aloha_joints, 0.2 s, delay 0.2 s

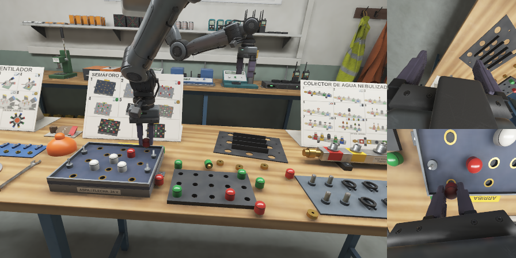R joints -8 73 -102 124 31 -48 -10, -47 -305 79, 0 0 -100, -98 18 0, 24. L joints 24 -11 -39 89 16 -115 25, 461 -51 271, 0 0 -100, 0 -100 0, 94. Torso joints 690. Base. Camera -104 -979 399, 30 88 -38, 95 -30 4
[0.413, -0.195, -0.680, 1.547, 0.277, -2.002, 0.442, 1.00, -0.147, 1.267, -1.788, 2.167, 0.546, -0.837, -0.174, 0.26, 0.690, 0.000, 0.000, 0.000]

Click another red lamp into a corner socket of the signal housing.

[0.414, -0.195, -0.680, 1.548, 0.277, -2.004, 0.442, 1.00, -0.096, 1.232, -1.820, 2.109, 0.501, -0.827, -0.116, 0.01, 0.689, 0.000, 0.000, 0.000]
